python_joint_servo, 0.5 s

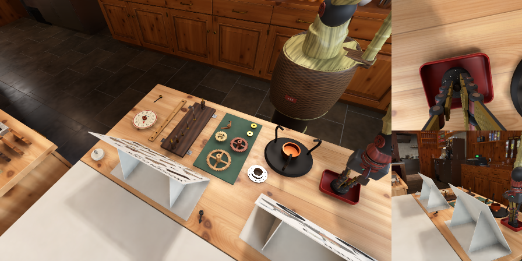R joints -38 33 36 81 0 31 -146, 500 367 47, -1 0 -100, 7 -100 0, 13. Torso joints 298. Base. Camera 1071 211 810, -41 -47 -78, -68 73 -8
arm.servo_j([-0.662, 0.570, 0.623, 1.408, 0.004, 0.543, -2.550])
arm.gripper.move(0.013)
torso.move(0.298)
base.move(0.000, 0.000, 0.000)

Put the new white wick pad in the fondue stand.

arm.servo_j([-0.662, 0.566, 0.623, 1.411, 0.003, 0.543, -2.549])
arm.gripper.move(0.032)
